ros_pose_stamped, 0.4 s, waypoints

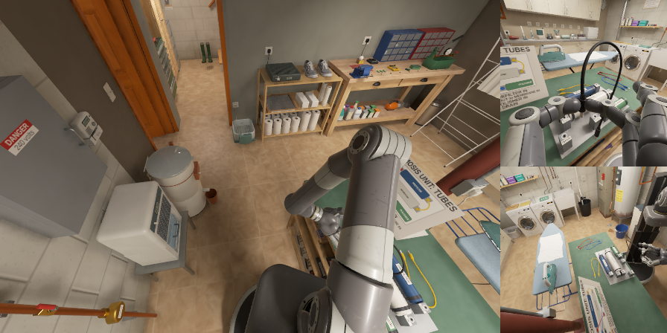R 403 -150 252, -10 -97 -22, -99 10 0, 5, tips 0 -17 157, 30 95 176, 0 12 160, -30 95 177. Base. Camera 13 182 998, 61 21 -76, 33 -95 0
pose: {position: {x: 0.4027, y: -0.1499, z: 0.2517}, orientation: {x: 0.524, y: -0.581, z: 0.416, w: 0.463}}
gripper: {position: 0.0054}
thumb: {thumb_x: 0.0000, thumb_y: -0.0171, thumb_z: 0.1573}
index: {index_x: 0.0303, index_y: 0.0946, index_z: 0.1761}
middle: {middle_x: 0.0000, middle_y: 0.0116, middle_z: 0.1600}
ring: {ring_x: -0.0303, ring_y: 0.0949, ring_z: 0.1766}
base: {forward: 0.0000, left: 0.0000, turn_left: 0.000}

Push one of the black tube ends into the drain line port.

pose: {position: {x: 0.4026, y: -0.1501, z: 0.2515}, orientation: {x: 0.524, y: -0.582, z: 0.415, w: 0.463}}
gripper: {position: 0.0000}
thumb: {thumb_x: 0.0000, thumb_y: -0.0027, thumb_z: 0.1482}
index: {index_x: 0.0303, index_y: 0.0944, index_z: 0.1762}
middle: {middle_x: 0.0000, middle_y: -0.0124, middle_z: 0.1430}
base: {forward: 0.0001, left: 0.0000, turn_left: 0.000}
